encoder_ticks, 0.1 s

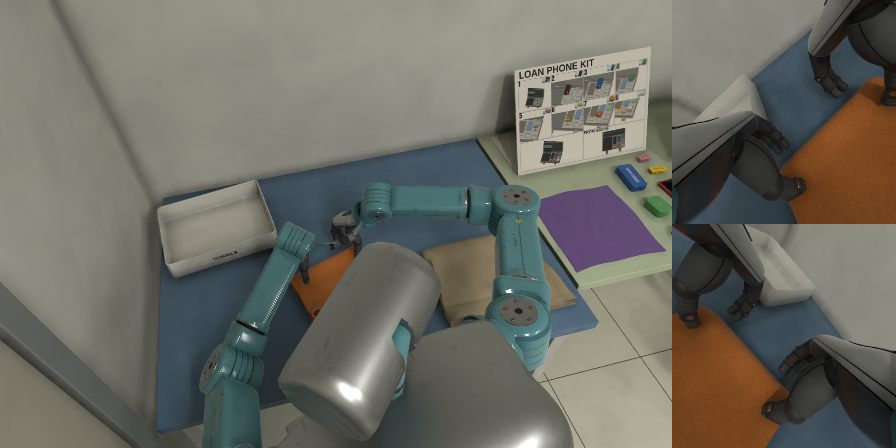R joints 91 51 -85 103 63 -65 49, 574 -221 838, -15 5 -99, 98 14 -14, 49, tips 15 15 124, 21 79 125, 4 79 125. L joints 71 -9 -54 71 21 -92 50, 580 -83 837, -14 -1 -99, -98 12 14, 49, tips 15 -15 124, 21 -78 125, 4 -78 125. Torso joints 204. Base. Camera -79 161 1781, 59 -32 -75, -53 -85 -6
3082,2632,1084,3216,2766,1310,2607,49,15,15,124,21,79,125,4,79,125,2857,1944,1429,2860,2291,1000,2616,49,15,-15,124,21,-78,125,4,-78,125,204,0,0,2048

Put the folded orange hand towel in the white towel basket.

3073,2628,1080,3207,2763,1319,2606,49,15,15,124,21,78,125,4,78,125,2864,1949,1409,2842,2315,1016,2626,49,15,-15,124,21,-79,125,4,-79,125,204,0,0,2048
